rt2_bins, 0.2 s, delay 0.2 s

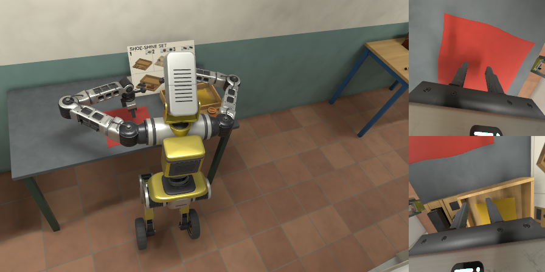R 414 -53 103, -2 14 -99, 99 11 0, 40. L 358 174 80, 2 -14 -99, -99 -11 0, 40. Base. Camera -783 280 1337, 57 -29 -77, -25 -95 17

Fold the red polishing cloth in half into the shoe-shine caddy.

0 110 160 125 128 128 127 162 116 163 125 127 129 127 162 128 128 128
